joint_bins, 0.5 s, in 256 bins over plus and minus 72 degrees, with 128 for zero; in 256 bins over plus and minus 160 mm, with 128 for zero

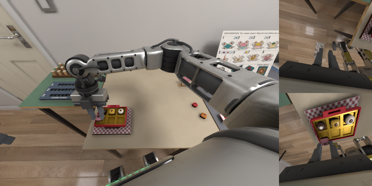R joints 81 5 -89 88 -81 86 -78, 337 79 904, -29 10 -95, -33 -94 0, 26. L joints 89 86 -85 128 -88 93 -157, 321 339 956, 0 0 -100, -33 -94 0, 18. Torso joints 396. Base. Head -20 50. Camera 112 -26 1265, 60 -22 -77, -34 -94 0

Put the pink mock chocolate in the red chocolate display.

124 128 125 126 125 125 126 54 128 128 128 128 128 128 128 42 128 128 128 128 128 128
